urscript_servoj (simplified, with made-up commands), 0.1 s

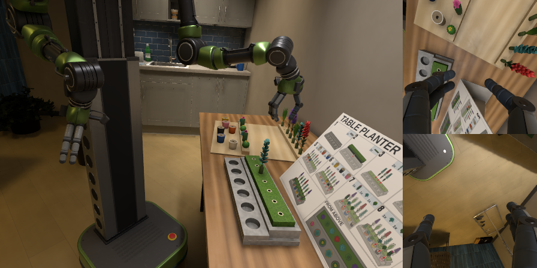R joints -2 -41 117 1 -107 34, 137 -267 119, 7 -35 -93, 89 -40 22, 126, tips 0 -75 146, 12 74 147, -12 74 147. L joints 8 5 96 -29 -74 -131, 528 336 205, 0 -1 -100, 55 83 -1, 53, tips 0 36 146, 12 -34 146, -12 -35 147. Torso joints 828. Base. Camera 796 -467 453, -58 71 -40, 75 65 6
right: servoj([-0.0370, -0.7190, 2.0420, 0.0107, -1.8665, 0.5996])
right: rq_move(0)
right: set_thumb([0.000, -0.075, 0.146])
right: set_index([0.012, 0.074, 0.147])
right: set_middle([-0.012, 0.074, 0.147])
left: servoj([0.1434, 0.0872, 1.6790, -0.5112, -1.2988, -2.2783])
left: rq_move(147)
left: set_thumb([0.000, 0.036, 0.146])
left: set_index([0.012, -0.034, 0.146])
left: set_middle([-0.012, -0.035, 0.147])
set_torso([0.828])
set_base([0.000, 0.000, 0.0000])

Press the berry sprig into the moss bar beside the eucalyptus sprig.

right: servoj([-0.0379, -0.7187, 2.0416, 0.0108, -1.8668, 0.6006])
left: servoj([0.2580, 0.2144, 1.5166, -0.5200, -1.2557, -2.2773])
set_base([0.000, 0.000, 0.0002])
